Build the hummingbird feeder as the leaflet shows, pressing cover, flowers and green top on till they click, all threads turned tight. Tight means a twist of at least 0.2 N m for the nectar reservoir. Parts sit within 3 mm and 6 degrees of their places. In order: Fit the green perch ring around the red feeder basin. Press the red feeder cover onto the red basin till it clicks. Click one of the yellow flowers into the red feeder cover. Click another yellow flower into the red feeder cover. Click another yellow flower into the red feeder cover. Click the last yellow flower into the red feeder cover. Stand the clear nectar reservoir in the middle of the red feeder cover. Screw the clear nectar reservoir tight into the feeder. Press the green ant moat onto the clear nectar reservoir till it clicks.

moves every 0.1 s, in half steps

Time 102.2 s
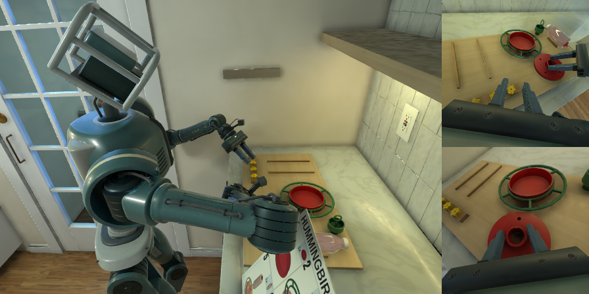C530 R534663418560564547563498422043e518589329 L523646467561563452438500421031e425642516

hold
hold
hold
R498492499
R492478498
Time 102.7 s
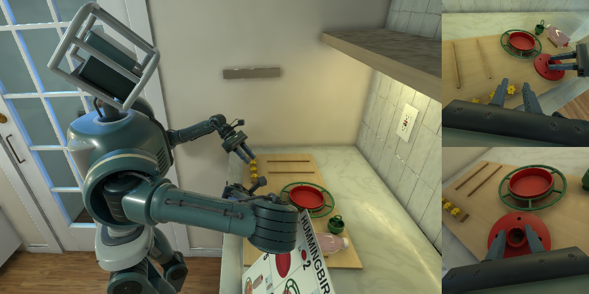C530 R534662418560564547563498422040e518589329 L523646467561563452438500421031e425642516

R500460500500504500500
R521446506500510500500
R554450515500518500500
R581470522500528500500
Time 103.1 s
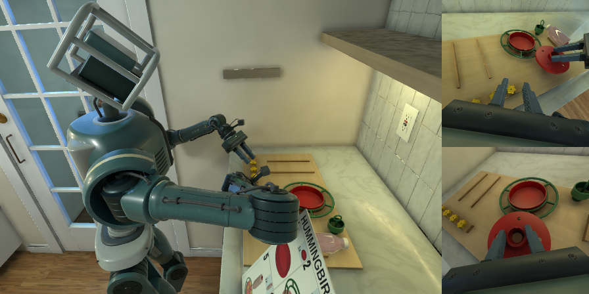C530 R537653418563564544559498419040e518582330 L523646467561563452438500421031e425642516

R596484528500534500500
R600490528500534500500
R600492528500534500500e511498565
R598494527501536498500e509502573
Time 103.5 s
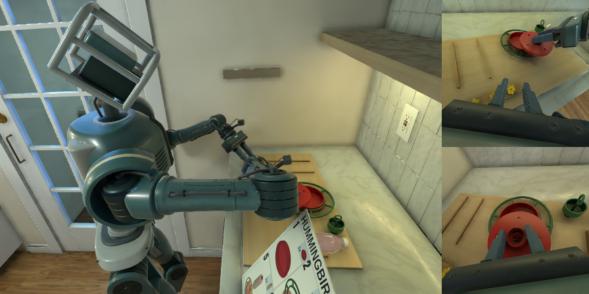C530 R561649425572565525534498406040e521581344 L523646467561563453438500421031e425642516

R579504522501528498500
R546522513500516500500
R520524503500506500500
R506514500
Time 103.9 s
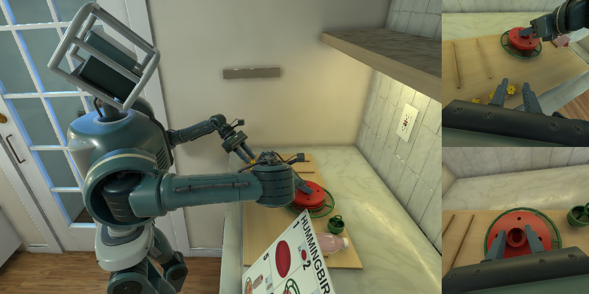C530 R573652428575564514520499402040e522584353 L523646467561563453438500421031e425642516

hold
hold
hold
hold
R496504499502502492500
